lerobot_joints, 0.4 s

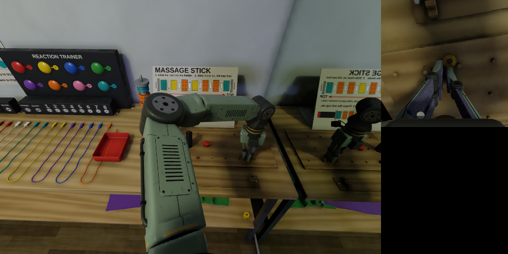R joints -30 99 106 89 80 74 -56, 776 -118 17, 0 0 -100, -1 100 0, 5. Torso joints 617. Base. Head 11 42. Camera 238 17 623, 73 15 -67, 20 -98 0
{"j1.pos": -30.3, "j2.pos": 99.3, "j3.pos": 106.1, "j4.pos": 88.8, "j5.pos": 80.0, "j6.pos": 74.1, "j7.pos": -56.5, "grip.pos": 4, "t1.pos": 616.5, "forward.pos": 0.0, "left.pos": 0.0, "turn_left.pos": 0.0, "pan.pos": 11.5, "tilt.pos": 41.7}

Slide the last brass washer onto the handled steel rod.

{"j1.pos": -32.6, "j2.pos": 99.3, "j3.pos": 105.4, "j4.pos": 93.6, "j5.pos": 81.5, "j6.pos": 74.1, "j7.pos": -38.8, "grip.pos": 6, "t1.pos": 616.4, "forward.pos": -0.1, "left.pos": 0.0, "turn_left.pos": 0.0, "pan.pos": 11.4, "tilt.pos": 41.7}
